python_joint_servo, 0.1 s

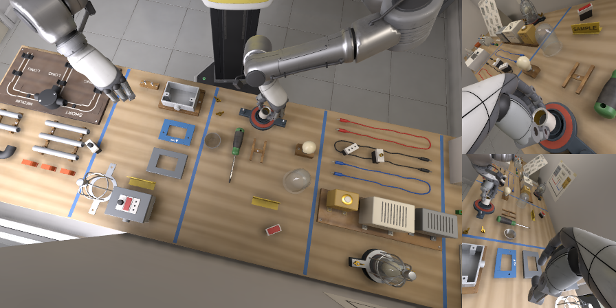R joints 33 92 -15 131 100 -63 6, 513 -334 1083, 0 0 -100, 70 71 0, 11, tips 17 32 123, 18 70 124, 7 47 80, -11 43 71. L joints 97 40 -98 114 -105 90 -35, 491 92 913, -8 -9 -99, -64 -76 12, 27, tips 15 -29 134, 25 -72 135, 6 -71 135, -11 -47 60. Torso joints 696. Base. Camera 865 -52 1675, -27 2 -96, 2 100 2
right.servo_j([0.569, 1.605, -0.260, 2.288, 1.745, -1.092, 0.107])
right.gripper.move(0.011)
right.move_thumb(0.017, 0.032, 0.123)
right.move_index(0.018, 0.070, 0.124)
right.move_middle(0.007, 0.047, 0.080)
right.move_ring(-0.011, 0.043, 0.071)
left.servo_j([1.697, 0.698, -1.705, 1.989, -1.827, 1.565, -0.616])
left.gripper.move(0.027)
left.move_thumb(0.015, -0.029, 0.134)
left.move_index(0.025, -0.072, 0.135)
left.move_middle(0.006, -0.071, 0.135)
left.move_ring(-0.011, -0.047, 0.060)
torso.move(0.696)
base.move(0.000, 0.000, 0.000)

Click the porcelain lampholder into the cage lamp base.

right.gripper.move(0.010)
right.move_middle(0.007, 0.047, 0.081)
right.move_ring(-0.011, 0.044, 0.071)
left.servo_j([1.693, 0.694, -1.707, 1.987, -1.832, 1.563, -0.613])
left.gripper.move(0.012)
left.move_thumb(0.018, -0.062, 0.121)
left.move_index(0.023, -0.054, 0.129)
left.move_middle(0.006, -0.054, 0.128)
